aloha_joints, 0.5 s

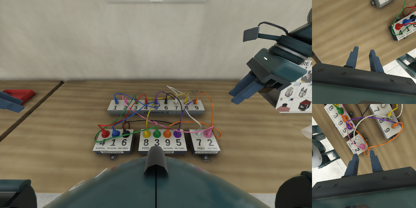R joints 130 72 -105 122 123 -88 -18, 345 -239 228, 3 31 -95, 94 -33 -8, 30. L joints 108 100 -80 118 108 -98 -20, 326 420 210, 25 -22 -94, -67 -74 0, 30. Torso joints 354. Base. Head 0 46. Camera 110 0 434, 70 0 -72, 0 -100 0
[1.885, 1.748, -1.397, 2.055, 1.883, -1.708, -0.354, 0.27, 2.276, 1.251, -1.841, 2.124, 2.143, -1.535, -0.316, 0.27, 0.354, 0.000, 0.000, 0.000, 0.000, 0.798]

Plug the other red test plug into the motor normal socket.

[1.885, 1.748, -1.397, 2.055, 1.882, -1.708, -0.354, 0.27, 2.310, 1.612, -1.766, 2.114, 1.957, -1.729, -0.260, 0.27, 0.354, 0.000, 0.000, 0.000, 0.002, 0.797]
